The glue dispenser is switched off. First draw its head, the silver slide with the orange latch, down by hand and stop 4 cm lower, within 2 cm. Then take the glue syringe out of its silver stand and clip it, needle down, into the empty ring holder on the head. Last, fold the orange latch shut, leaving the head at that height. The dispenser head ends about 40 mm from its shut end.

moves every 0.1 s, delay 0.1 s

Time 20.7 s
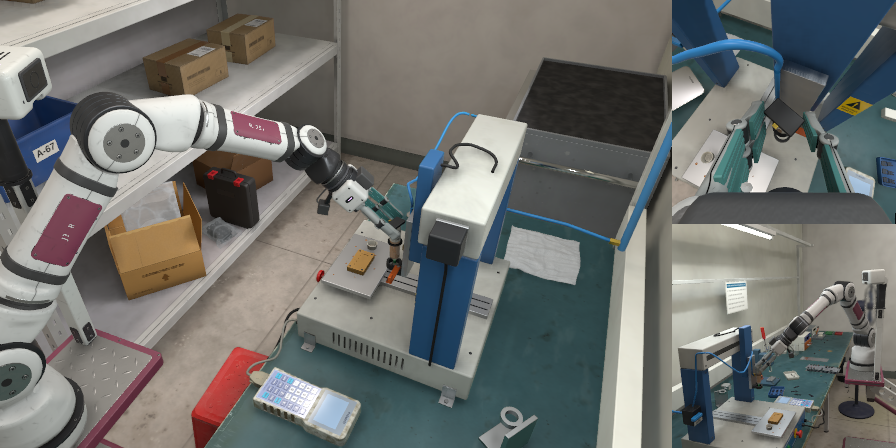C537 R527668465571571494495496400043e417590421

R499500499
hold
hold
R499497500
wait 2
R499499499
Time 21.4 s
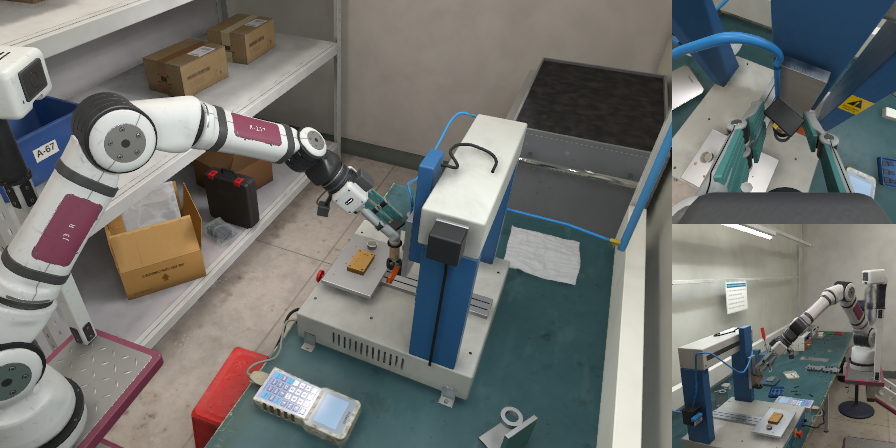C537 R527669465570571494495496400043e418591422

R499501499500500501500
R499503500
R499503500
R499505500
R499507499501500500500
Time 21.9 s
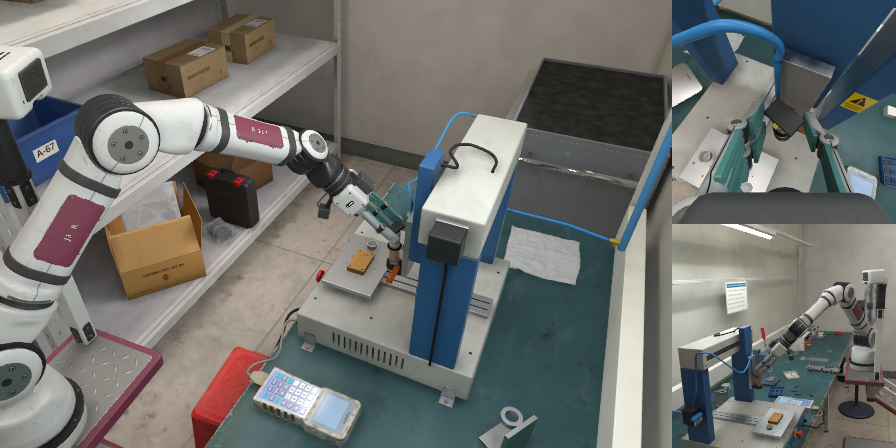C537 R527671466570571494495496400043e418591422

R500510498e506503499
R500512499501500501500e508505499
R500520499501500503500e508508503
R500525499501500503500e509510505
R500516499
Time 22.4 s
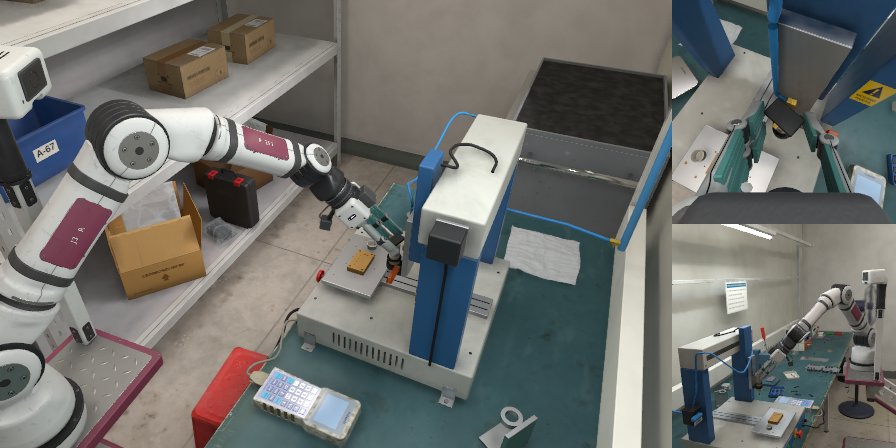C537 R528680465568573495495497400043e421594423

R499504499
R498498500500500500500
R498497500
R498496500
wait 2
R498496500500500500540
R498496500500500500540
R498496500500500500539
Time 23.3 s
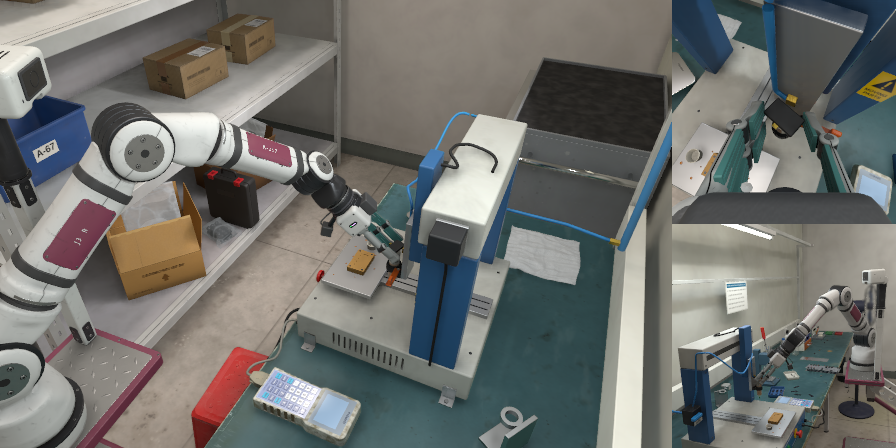C537 R528683465567574495495498400046e423595423

R499498499
hold
hold
R501498498501500500535
R506500496502500501500
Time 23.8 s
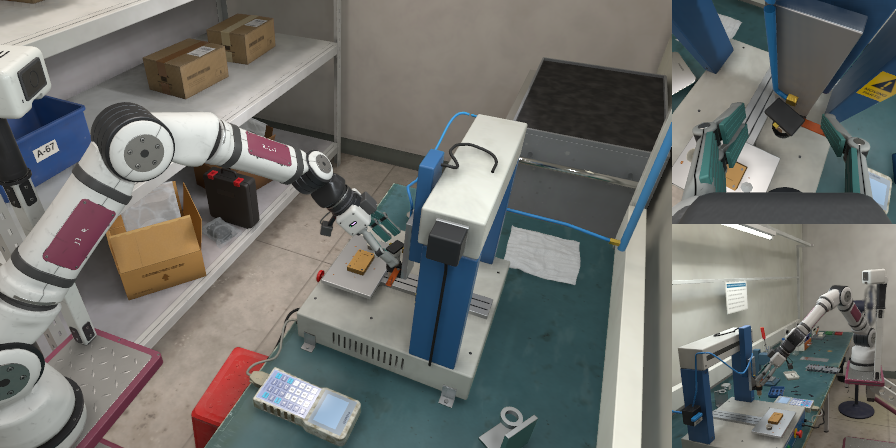C537 R528683465567574496495498400087e423595423

R511505494
R513511493
R513516493
R511518494
R505515497
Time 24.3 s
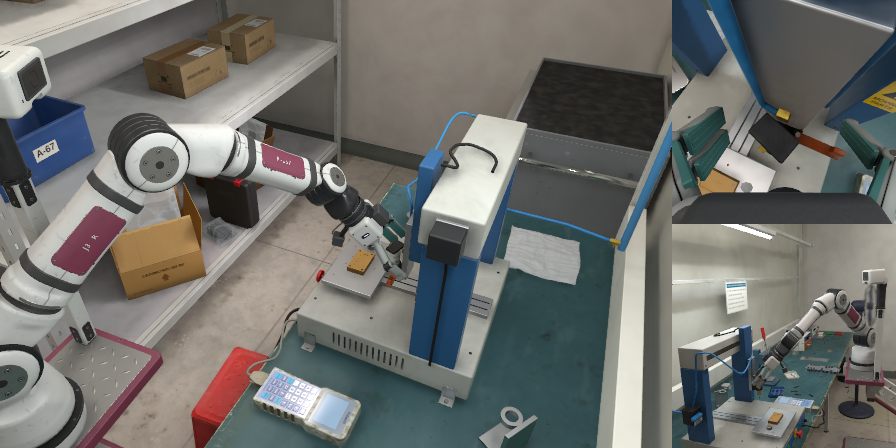C537 R534689462566575497495500400119e428599422

R498508500500501500500
R493502502500503500500
R491499504501506499500
R490497505500508499489
R490496504500511500500
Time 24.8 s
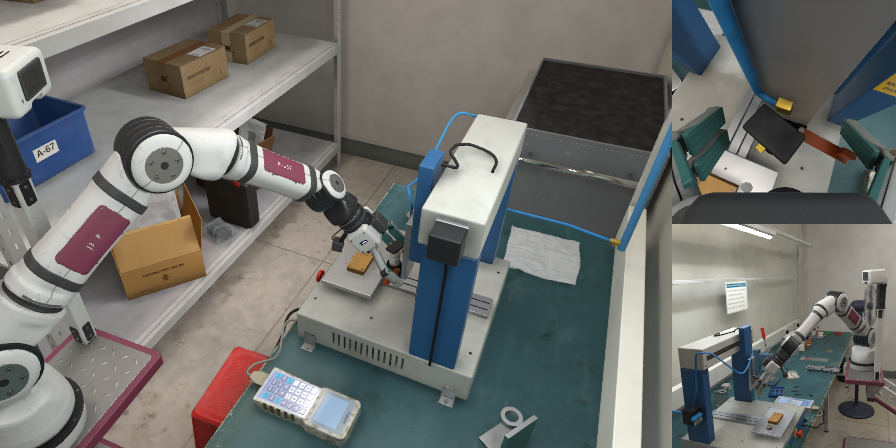C537 R533693463566575493489500401119e428602426

R491496503500512500474
R491496503500512500500
R492496503500513500480
R494495501500513500500
R495497501500511499473
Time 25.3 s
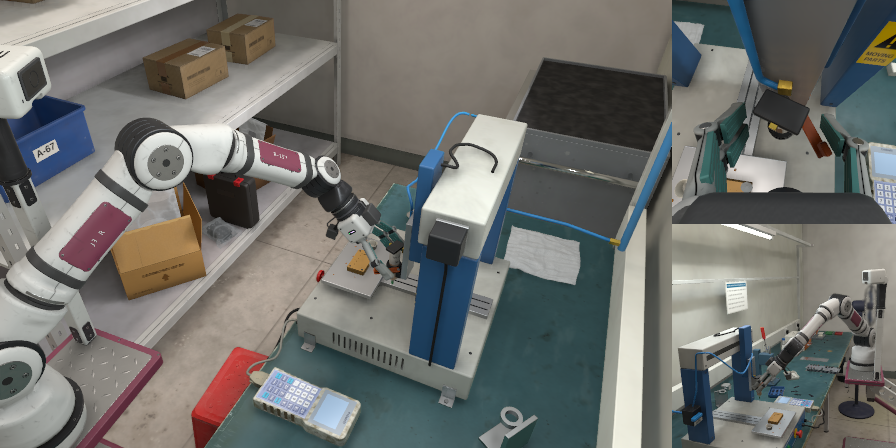C537 R529692465562575478467500406074e426606432

R495499501500509499500
R495499502500506500500
R497498500500503500500
hold
hold
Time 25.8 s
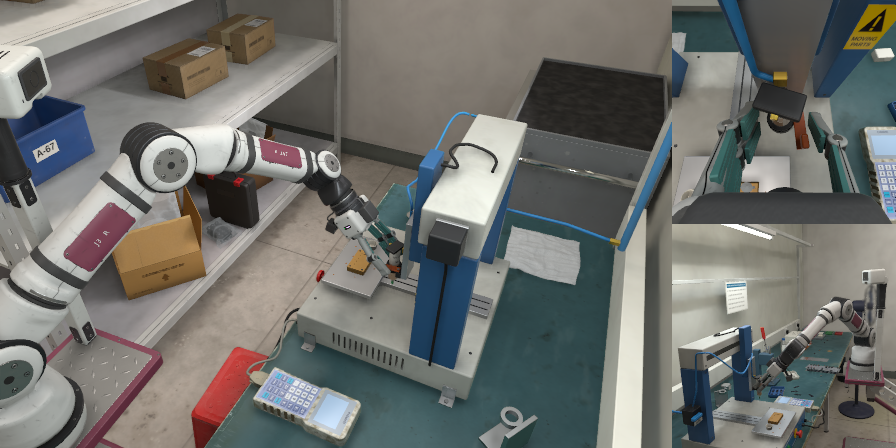C537 R527692465560575470455500411056e426609436

R499498500500500500460
R499498500500500500460
R499498499500500500460
R500498500500500500460
R500498498500500500490
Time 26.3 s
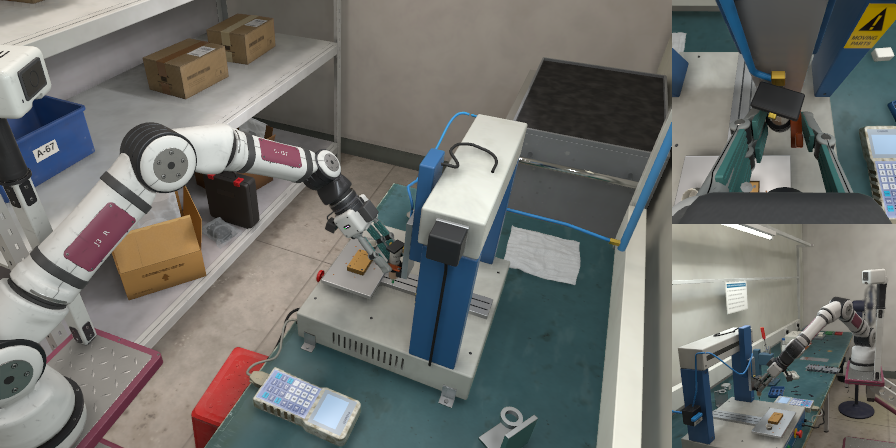C537 R527692466559575470455500411038e426610436

R500498498500499500490
R500498498500499500490
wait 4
R500498498500500500532
hold
hold
hold
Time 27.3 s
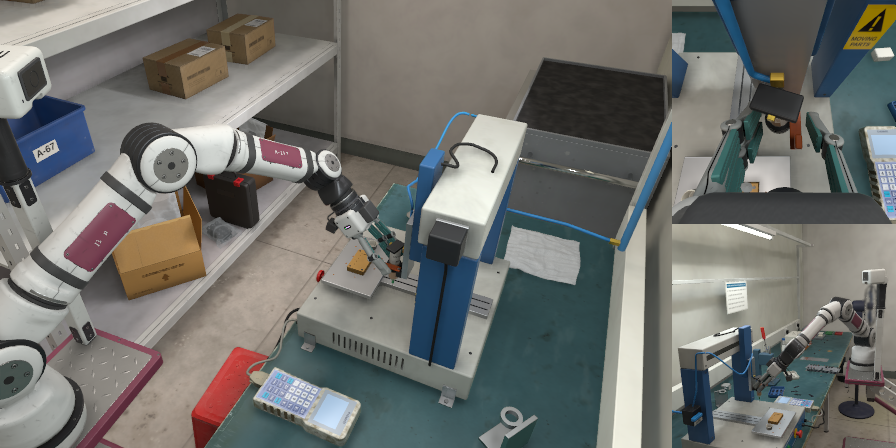C537 R527692465559575470455500411063e426610436

hold
hold
R496496501
R491492504
R483487507
R476483510
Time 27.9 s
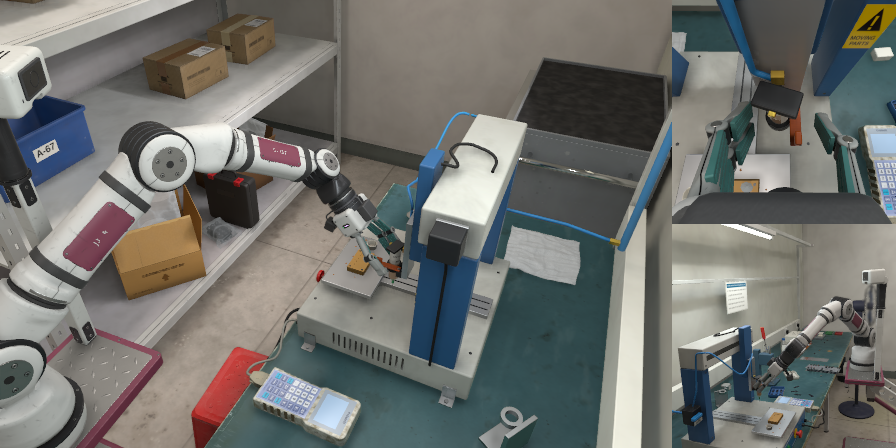C537 R526691466559575470455500411070e425609436

R472480513
R472480513
R476483511500500500500
R483487507
R491492503
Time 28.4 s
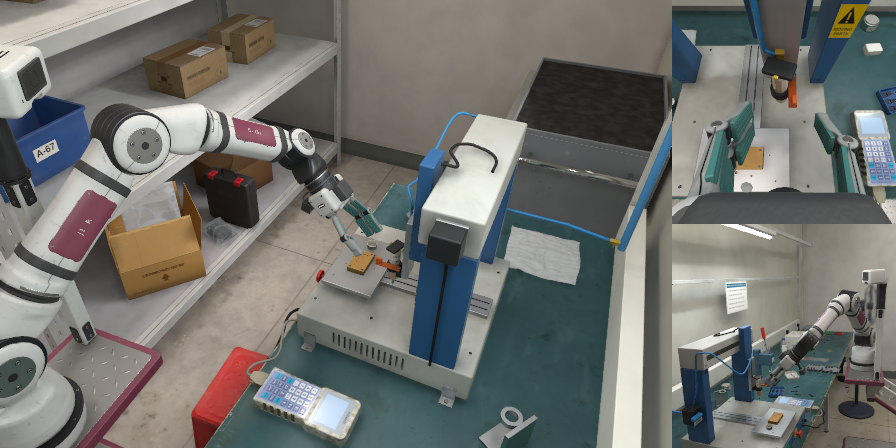C537 R513682473560575470456500410070e416601437

R495496502
R498498500
hold
hold
hold
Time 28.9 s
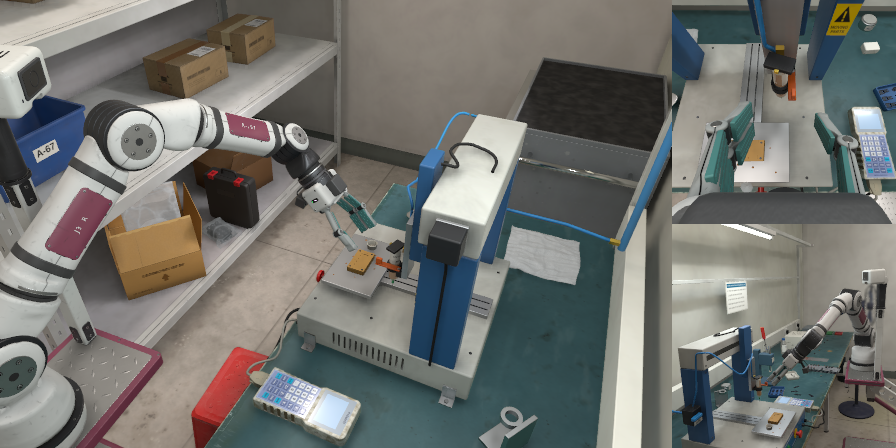C537 R510681474559575470456500410070e414600437

hold
hold
hold
hold
hold
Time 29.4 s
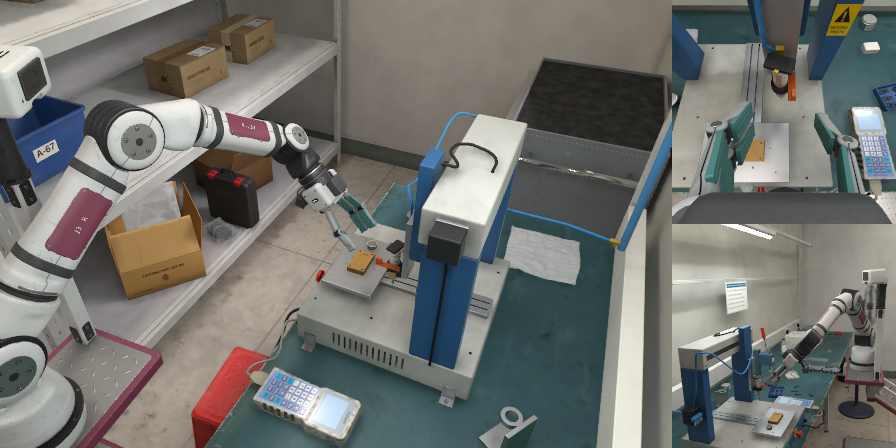C537 R510681474559575470456500410070e414600437

done
